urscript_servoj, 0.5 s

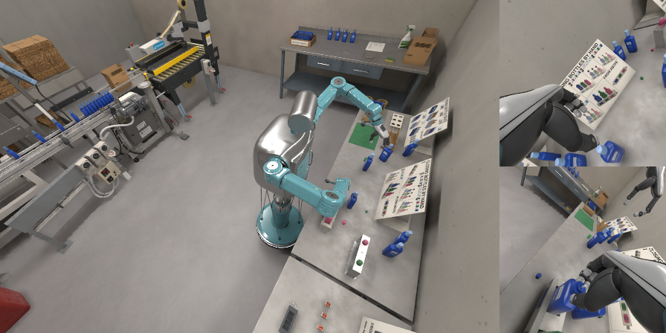R joints 100 15 -121 107 68 -26 30, 372 53 146, 0 0 -100, 24 97 0, 19, tips 15 29 125, 22 65 125, 4 62 126. L joints -18 109 17 112 95 -43 17, 454 382 308, 0 0 -100, -97 26 0, 48, tips 15 -15 124, 21 -78 125, 4 -78 125. Torso joints 438. Base. Camera 333 -827 1308, -38 51 -77, 85 53 -7
servoj([1.7369, 0.2598, -2.1074, 1.8598, 1.1929, -0.4475, 0.5157]) # right
rq_move(204) # right
set_thumb([0.015, 0.029, 0.125]) # right
set_index([0.022, 0.065, 0.125]) # right
set_middle([0.004, 0.062, 0.126]) # right
servoj([-0.3137, 1.9018, 0.2969, 1.9562, 1.6507, -0.7548, 0.3016]) # left
rq_move(127) # left
set_thumb([0.015, -0.015, 0.124]) # left
set_index([0.021, -0.078, 0.125]) # left
set_middle([0.004, -0.078, 0.125]) # left
set_torso([0.438])
set_base([0.000, 0.000, 0.0000])

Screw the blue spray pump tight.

servoj([1.5206, 0.2277, -1.8885, 2.0066, 0.6689, -1.1617, 1.4729]) # right
rq_move(244) # right
set_thumb([0.019, 0.045, 0.120]) # right
set_index([0.021, 0.054, 0.122]) # right
set_middle([0.004, 0.056, 0.123]) # right
servoj([-0.3100, 1.9006, 0.2974, 1.9555, 1.6535, -0.7583, 0.2989]) # left
set_torso([0.437])
set_base([0.000, 0.000, -0.0001])
